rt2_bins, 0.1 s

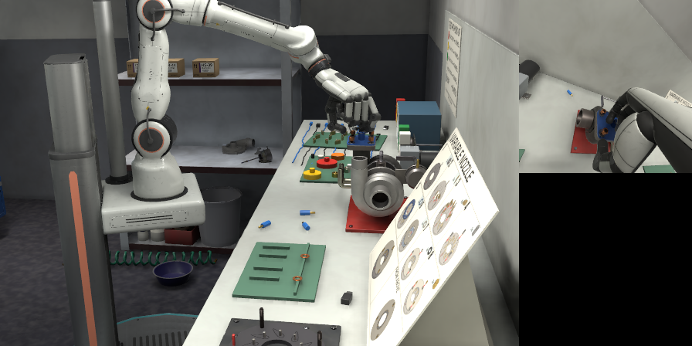R 604 -181 1014, 4 -4 -100, 71 -70 6, 22, tips 23 36 156, 24 97 157, 9 62 97, -14 59 86, -32 58 77. Base. Camera 27 -1835 1450, 17 94 -30, 98 -19 -3

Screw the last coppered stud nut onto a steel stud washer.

0 128 128 128 128 128 128 178 129 125 133 128 132 134 128 128 129 128 128 128 129 127 129 128 128 128
